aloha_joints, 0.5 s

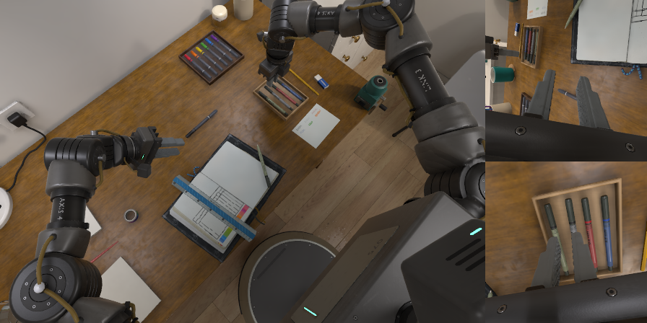R joints 99 34 -125 70 -62 16 -54, 618 -389 89, 3 1 -100, 3 -100 0, 15. L joints 90 16 -96 61 -55 47 139, 603 19 208, -26 -73 -64, 5 65 -76, 26. Torso joints 695. Camera 261 107 929, 24 -24 -94, -70 -71 0
[1.575, 0.281, -1.681, 1.069, -0.967, 0.816, 2.423, 0.24, 1.719, 0.598, -2.181, 1.221, -1.083, 0.276, -0.937, 0.14, 0.695]

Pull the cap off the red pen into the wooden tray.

[1.574, 0.282, -1.680, 1.072, -0.967, 0.814, 2.423, 0.24, 1.648, 0.582, -2.203, 1.046, -1.049, 0.329, -1.047, 0.14, 0.696]
